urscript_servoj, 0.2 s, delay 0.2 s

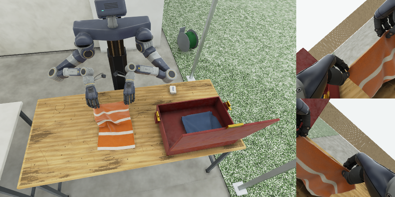R joints 73 58 -94 136 19 -73 52, 443 -178 255, 36 4 -93, 93 10 37, 0, tips 17 46 121, 23 59 126, 4 57 125, -13 51 122, -28 53 109. L joints 32 61 -89 127 9 -90 69, 442 27 254, 36 -8 -93, -91 20 -37, 0, tips 17 -46 122, 23 -62 127, 5 -58 127, -12 -50 122, -28 -52 110. Torso joints 612. Base. Camera 1184 10 1262, -59 13 -80, 18 98 3
servoj([1.2751, 1.0168, -1.6328, 2.3759, 0.3256, -1.2682, 0.9128]) # right
rq_move(255) # right
set_thumb([0.017, 0.046, 0.121]) # right
set_index([0.023, 0.059, 0.126]) # right
set_middle([0.004, 0.057, 0.125]) # right
set_ring([-0.013, 0.051, 0.122]) # right
set_little([-0.028, 0.053, 0.109]) # right
servoj([0.5524, 1.0601, -1.5582, 2.2223, 0.1599, -1.5768, 1.2090]) # left
rq_move(255) # left
set_thumb([0.017, -0.046, 0.122]) # left
set_index([0.023, -0.062, 0.127]) # left
set_middle([0.005, -0.058, 0.127]) # left
set_ring([-0.012, -0.050, 0.122]) # left
set_little([-0.028, -0.052, 0.110]) # left
set_torso([0.612])
set_base([0.000, 0.000, 0.0000])

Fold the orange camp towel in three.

servoj([1.3822, 0.9764, -1.8070, 2.4155, 0.2214, -1.2361, 0.9300]) # right
set_thumb([0.021, 0.078, 0.101]) # right
set_index([0.019, 0.034, 0.114]) # right
set_middle([0.005, 0.046, 0.120]) # right
servoj([0.5720, 1.0141, -1.6746, 2.2538, 0.0887, -1.6001, 1.2667]) # left
set_thumb([0.021, -0.079, 0.101]) # left
set_index([0.019, -0.033, 0.113]) # left
set_middle([0.005, -0.044, 0.119]) # left
set_little([-0.027, -0.052, 0.110]) # left
